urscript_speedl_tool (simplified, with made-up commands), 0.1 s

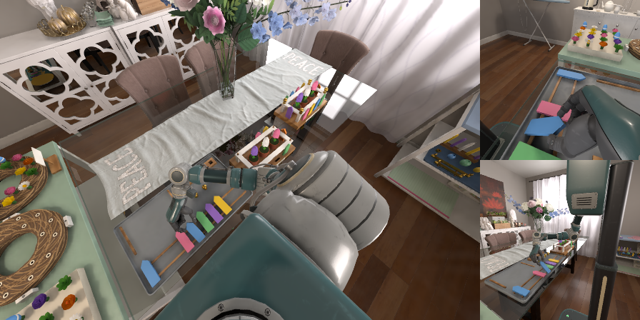R -205 687 90, 37 85 -38, -71 0 -70, 19, tips 15 22 125, 15 69 125, 7 43 72, -10 40 64, -21 39 58. Base. Head -46 60. Camera 755, 0 87 49, 100 0 0

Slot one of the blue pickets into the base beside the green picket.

speedl(in_tool([0.014, -0.002, -0.024, 0.00, 0.00, 0.00]), a=5)
rq_move(249)
set_thumb([0.000, 0.050, -0.010])
set_index([0.000, -0.040, -0.010])
set_middle([0.001, 0.000, -0.019])
set_ring([0.000, 0.010, -0.017])
set_little([0.000, 0.000, -0.010])
set_base([0.000, 0.000, 0.00])
set_head([0.00, 0.00])
